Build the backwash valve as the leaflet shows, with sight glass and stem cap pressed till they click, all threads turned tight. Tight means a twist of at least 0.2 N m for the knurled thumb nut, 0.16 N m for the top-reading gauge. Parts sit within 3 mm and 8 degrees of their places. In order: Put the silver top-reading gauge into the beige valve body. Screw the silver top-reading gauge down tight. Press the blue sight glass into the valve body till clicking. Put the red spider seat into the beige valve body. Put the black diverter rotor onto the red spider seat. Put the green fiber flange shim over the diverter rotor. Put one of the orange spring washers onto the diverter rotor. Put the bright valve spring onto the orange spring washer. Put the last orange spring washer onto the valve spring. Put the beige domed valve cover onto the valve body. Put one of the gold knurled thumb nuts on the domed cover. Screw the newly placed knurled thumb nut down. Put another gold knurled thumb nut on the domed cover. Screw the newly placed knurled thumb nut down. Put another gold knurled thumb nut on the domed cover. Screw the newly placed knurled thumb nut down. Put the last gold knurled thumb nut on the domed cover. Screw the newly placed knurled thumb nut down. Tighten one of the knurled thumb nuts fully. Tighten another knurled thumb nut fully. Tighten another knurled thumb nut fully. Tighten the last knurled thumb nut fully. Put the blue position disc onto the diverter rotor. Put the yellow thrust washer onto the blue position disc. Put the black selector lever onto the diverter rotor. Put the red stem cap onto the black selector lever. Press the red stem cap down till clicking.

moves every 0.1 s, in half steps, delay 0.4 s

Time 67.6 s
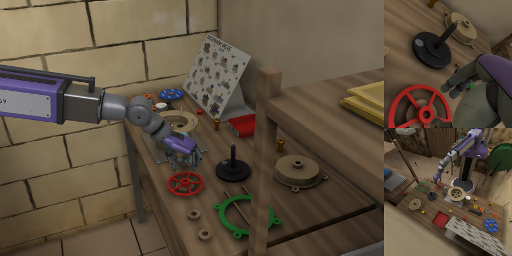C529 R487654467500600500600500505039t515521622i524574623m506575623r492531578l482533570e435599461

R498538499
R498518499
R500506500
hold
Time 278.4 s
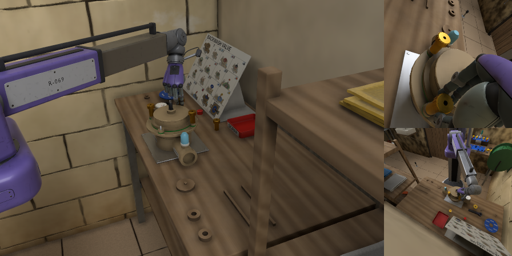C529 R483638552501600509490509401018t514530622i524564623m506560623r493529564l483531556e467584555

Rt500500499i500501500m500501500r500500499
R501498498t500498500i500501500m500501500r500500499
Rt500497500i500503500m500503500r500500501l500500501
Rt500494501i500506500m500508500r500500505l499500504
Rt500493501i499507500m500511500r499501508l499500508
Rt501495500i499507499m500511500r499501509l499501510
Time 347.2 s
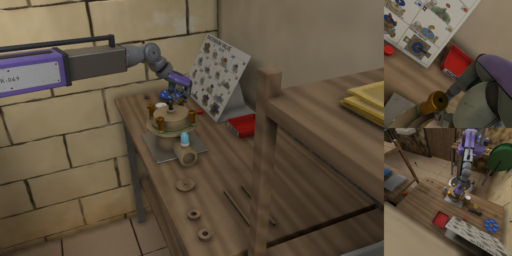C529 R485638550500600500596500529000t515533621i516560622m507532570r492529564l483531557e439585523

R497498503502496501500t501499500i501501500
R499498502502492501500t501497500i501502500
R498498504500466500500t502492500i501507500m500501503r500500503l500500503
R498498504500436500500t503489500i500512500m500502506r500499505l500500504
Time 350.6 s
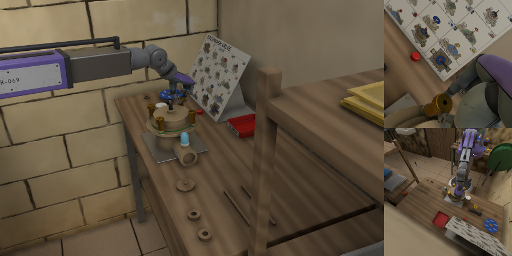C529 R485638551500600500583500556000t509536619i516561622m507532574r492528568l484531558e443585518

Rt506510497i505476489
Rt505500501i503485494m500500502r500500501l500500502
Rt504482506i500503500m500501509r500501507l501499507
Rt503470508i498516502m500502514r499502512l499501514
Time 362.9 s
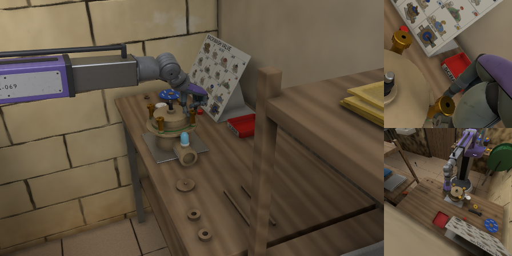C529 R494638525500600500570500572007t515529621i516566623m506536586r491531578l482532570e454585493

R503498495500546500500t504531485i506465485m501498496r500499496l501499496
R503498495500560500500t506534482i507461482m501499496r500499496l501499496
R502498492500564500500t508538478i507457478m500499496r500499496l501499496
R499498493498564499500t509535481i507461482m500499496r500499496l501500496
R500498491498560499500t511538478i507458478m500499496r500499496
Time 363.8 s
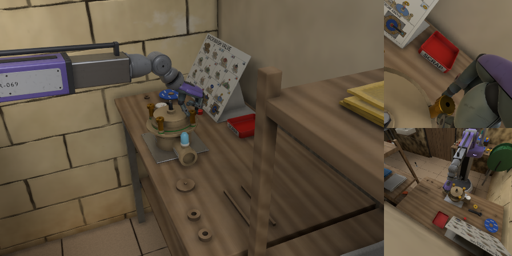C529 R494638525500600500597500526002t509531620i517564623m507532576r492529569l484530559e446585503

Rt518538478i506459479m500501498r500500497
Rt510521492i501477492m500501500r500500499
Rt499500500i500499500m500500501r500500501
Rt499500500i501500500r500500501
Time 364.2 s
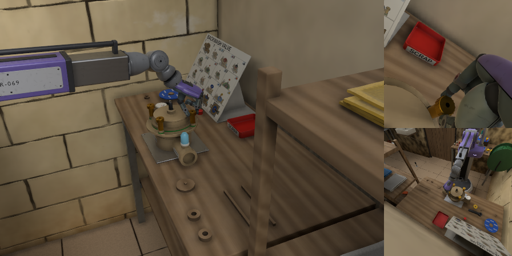C529 R494638525500600500599500515001t507531620i519563623m507532572r492528566l484531557e445585505

R500498491500500500500t500499500i501500500m500499501
hold
Rt500498500i500499500
R498498499500482500500t500495500i500504500m500500501
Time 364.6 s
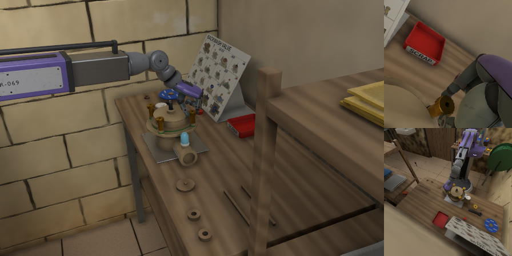C529 R494637524500600500599500514004t508530621i518566623m507532572r492528566l484531557e445585504

R497498501499450502500t503490501i498510500m500502507r500501504l499501504
R499498502500426500500t506492501i498513499m500502509r500501506l499500508
R501498503500414500500i497508499m500503509r500501505l500499508
R499498502502412501500t504499501i498502500m499503508r499501504l500499507
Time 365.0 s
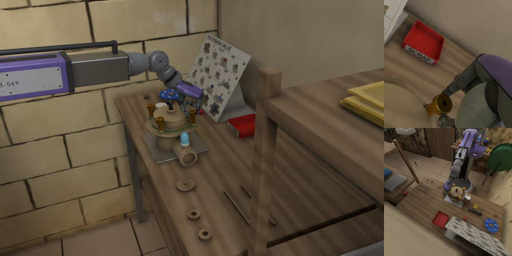C529 R494637524500600500598500519006t507528621i519567623m507531573r492528567l484531557e445585503

R497496501502412501500i498498500r499501503l500500505
R498496499503430499500i499496500r499501503
R498496499503462499500t501500500m500501502r500501503
Rr500501502l500501502
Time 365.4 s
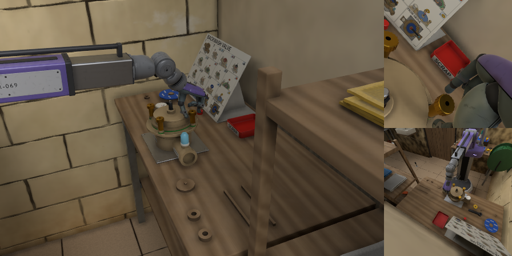C529 R494638525500600499574501568021t513520622i516578623m507534583r492530573l483531565e453585494

Rt501500500l500501502
Rl500501502
Rt500502500l500501502
Rt500505500i500496500
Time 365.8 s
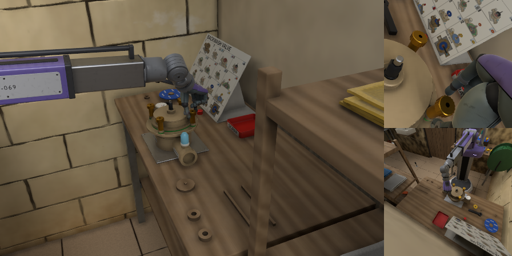C529 R494637525501600500549500587020t514521622i515575623m506536586r491531577l482531568e460585490

Rt500509500i500492500
Rt500511500i500490500
Rt500510500i501489499
Rt501509497i501491499m500500499r500500498l501500499
Rt503525488i504475492m500499496r500499496l501499497
Rt506539477i508461482m500498496l501499496
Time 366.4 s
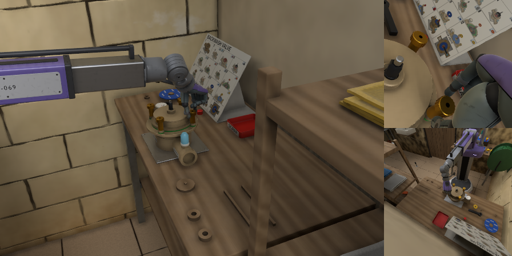C529 R494637525500600500549500587011t515527622i515569623m506536587r491531578l482532570e460585490

Rt506541476i508459480m500498496r500499496l502499496
Rt507542476i509458479m500498496r500499496l502500496
R499498497500504500500m501498496r500499496l502500496
R501498498500524500500m501499496r500499496l501499496
R502498496500546500500m500499496r500499496l500499496
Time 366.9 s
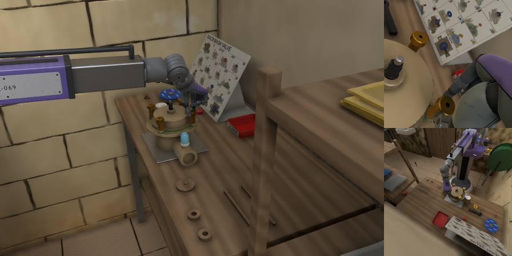C529 R494638525500600500549500587004t515530622i515564622m506534583r491531575l483531566e460585490

R502498496500560500500t507542475m500499496r500499496
R503498495500564500500m500499496r500499496l500500498
R504498491500564500500t513541475m500499496r500499496l500501498
R505498489498560499500
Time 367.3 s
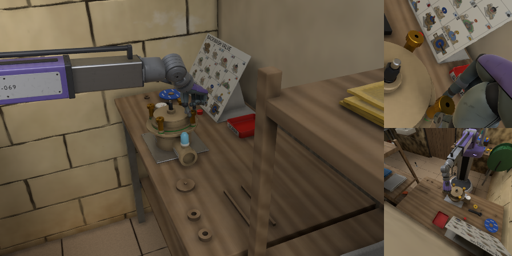C529 R494638525500600500562500579003t512530622i516564622m507533578r492529571l484530561e456585491

R505496489498540499500t518541476m500500497r500500496l500501498
hold
R506498487
Rt518542474m500501498r500501497
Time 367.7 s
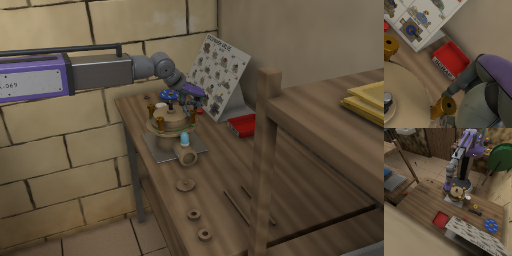C529 R494638526499600501589500546001t506531621i518563623m507532574r492528567l483531558e448585498

hold
Rt510524491i501478493m500500499r500500499
Rt498500500i500499500m500499501r500499501
Ri500501500
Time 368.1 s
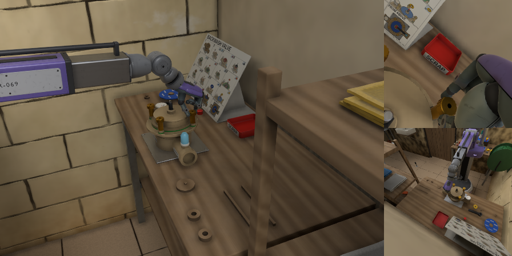C529 R494637526499600501592500540002t508531621i518563622m507532571r492529565l483531556e448585499

Rt497500499
Rt498500499i500499500
Ri501500500
Rt501495500i501504500m500500501r500500501l500500501
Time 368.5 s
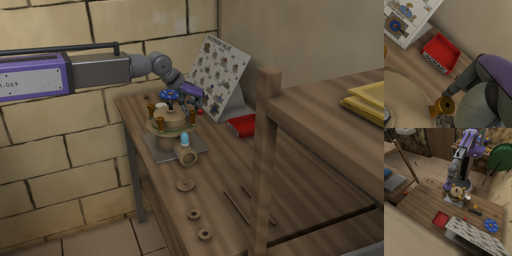C529 R495637524500600501592500539005t509529622i518565623m507532571r492528565l483531556e448585498

Rt504491501i499511500m500502508r500500503l500499505
Rt505492500i497512499m500502509r499502507l500500509
Rt505496500i497507499m499503511l500499508
Rt504499500i498501499m499503508r500501505l500501508
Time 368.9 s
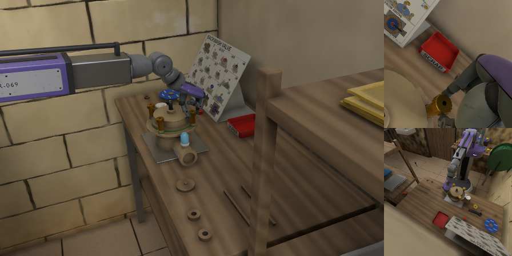C529 R495637524500600500592500539006t507528621i519567623m507532572r492528565l483531556e448585499

Ri499498500r500501503
Ri499498500m500501503r500501503l500502505
Ri500497500m500501502r500501503
Ri500498500
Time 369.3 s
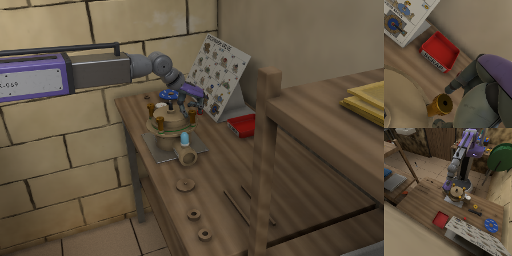C529 R494637524500600500592500539020t513521621i516577623m506535583r491530573l483530565e448585499

Rl500501502
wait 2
Rl500500501
hold
R498490499
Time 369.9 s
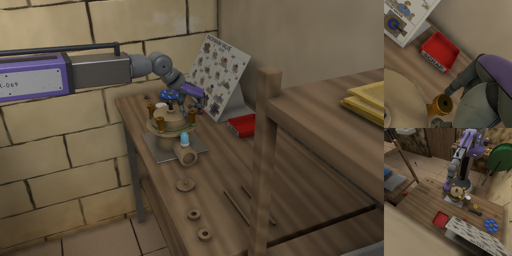C529 R494637524500600500592500539019t514521622i515574623m506536587r492531578l482532570e448585499

R496474498500498500500
R485452504500490500500
R466430513500478500500
R438428524500460500500
R413438537500442500500
R395458546500430500500
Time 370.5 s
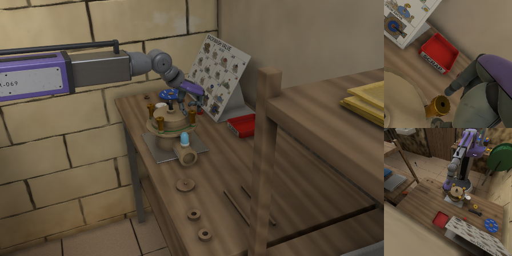C529 R493633525500600500591500541019t514521622i515574623m506536587r492531578l482532570e447581498

R386480551502422501500
R387508549502424501500
R399540544502432501500
R426560532501450503500
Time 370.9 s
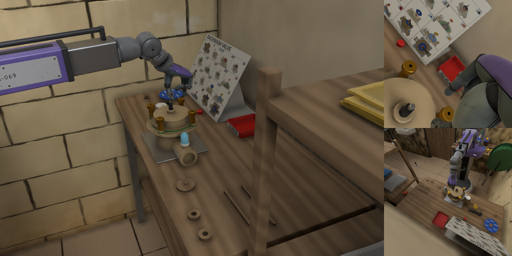C529 R478621532500600499570500571019t514521622i515574623m506536587r492531578l482532570e438571498

R459568517501472503500
R484562506501488503500
R496548500
R499530497
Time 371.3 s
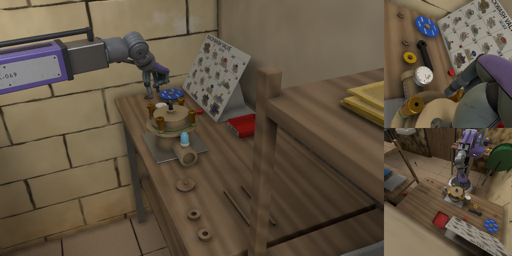C529 R458627541501600500531500595019t514521622i515574623m506536587r492531578l482532570e431576500

hold
hold
hold
Rt501503500i500493499
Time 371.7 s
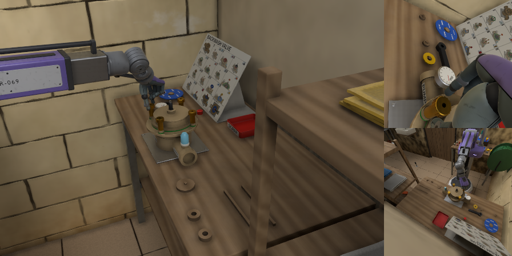C529 R456637542500600500526500597019t514521622i515574623m506536587r492531578l482532570e431584501

R500498500t500506500i500490499
Rt501509500i501488499
Rt500511500
Rt500501500i500501500
Rt501514494i502486496m500499497r500500497l501500498
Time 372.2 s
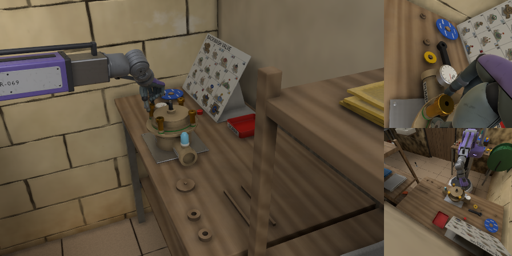C529 R456637542500600500526500597014t515523622i515568623m506536587r492531578l482532570e431585501

Rt504528487i505471490m500498496r500499496l501499496
Rt505534483i507463484m500498496r500499496l502499496
Rm500498496r500499496l502499496
Rt504535482i507462483m501498496r500499496l502500496
R499498497500512500500m501499496r500499496l501499496
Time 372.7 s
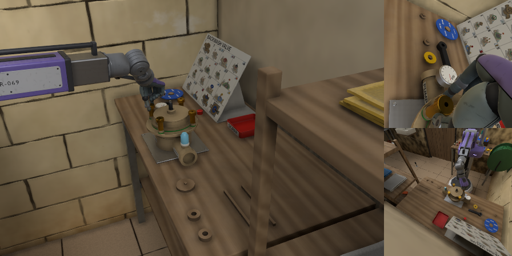C529 R456637542500600500526500597006t515529621i515565623m506536585r492531577l482532569e431585501

R499498497500536500500m500499496r500499496l501499496
R499498497500554500500m500499496r500499496l500499496
R499498497500560500500t506534482m500499496r500499496
R501498498500558500500t508534482m500499496r500499496l500500498
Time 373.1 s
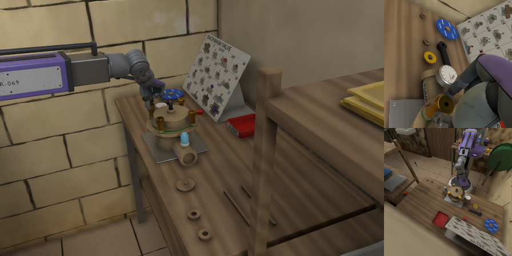C529 R456637542500600500529500596004t515530621i516564622m507533580r492529572l484531563e430585501

R501498498500560500500m500499496r500500496l501501498
R501498498498560499500
R499498497498560499500t510535482m500500497r500500497l500501499
R499498497501560498500
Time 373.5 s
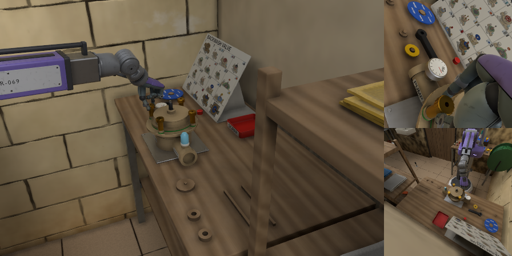C529 R456637542499600500563500578003t512530621i517564623m507532575r492528568l483530559e421584503

R500498496501562498500
R500498496500562500500t513535482i505464484m500501498r499501498
R500498496499562502500
R500498496498548499500t515535481
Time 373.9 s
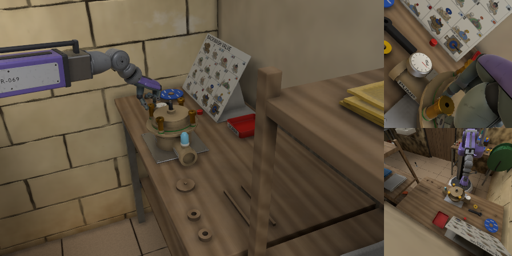C529 R456637542500600500589500545003t510530621i517564623m507532572r492528565l483531557e414584510

R500498496498526499500
Rt518536481
hold
hold
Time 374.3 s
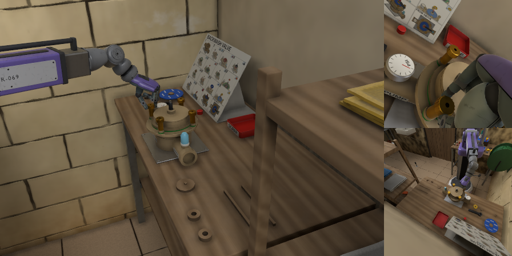C529 R456637542500600500600500508003t508530621i518563623m507533570r492529564l483531557e410584518

Rt510520493i501481494r500500499
Rt499500500i500499500r501500500
Ri500501500r499500500
Rt500499500r499500500
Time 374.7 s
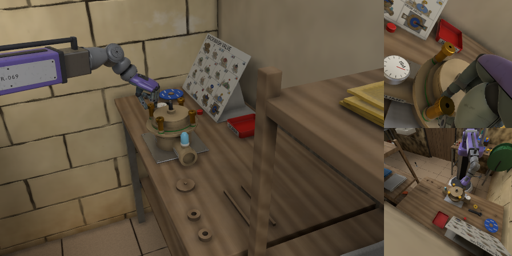C529 R456637542500600500600500504003t508530621i518563623m507533570r492529564l483531557e410585519

R499498497502498501500i500499500
R498498499500492500500t500499500i501500500r500500499
R498500499500464500500t501495499i500504500m500500501r501500500l500500501
R498500499499434502500t504491500i499510500m500501508r500500503l500501504
R499498497502414501500t506493501i498511500m500502509r500502509l500500506
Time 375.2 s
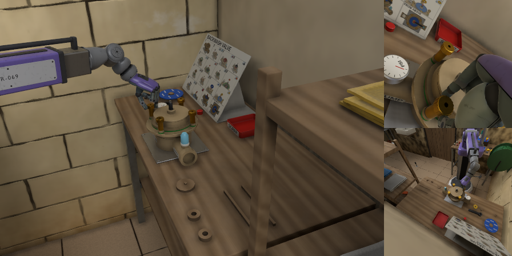C529 R456637542500600500600500504006t507528621i518566623m507533570r492529565l483531557e410584519

R501496498502408501500i498507500m500502509l500500510
R502498496503408499500t504499501i498501500m499502508r499501506l500500506
R501496498503414499500i499498500m499502507r499501505l500501506
R501496498503442499500i499497500m500501503l500501502
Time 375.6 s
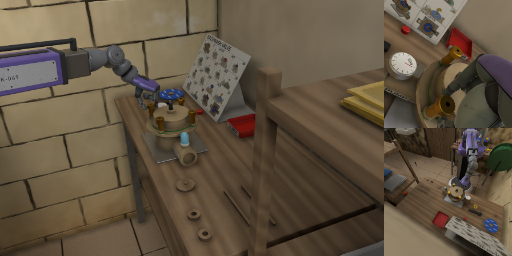C529 R455638542499600499594501534015t509522621i517573623m507533574r492529567l482531559e413584511

Rt501501500m500501503r500501503l500501502
Rl500501502
hold
Rm500500501l500500503
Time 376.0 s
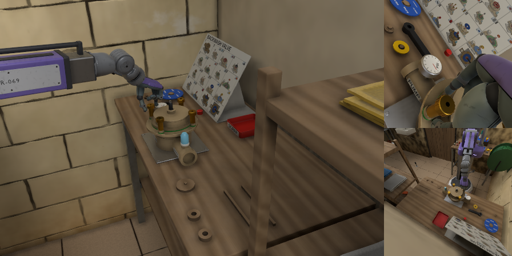C529 R456637542500600500558500582021t514520622i515576623m506536584r491531576l482532567e422584503

Rt500503500i500493500m500500501l500500502
Rt500506500i500490499
Rt500509500i500492499
Rt500511500i500495499
Rt500502499i500499500
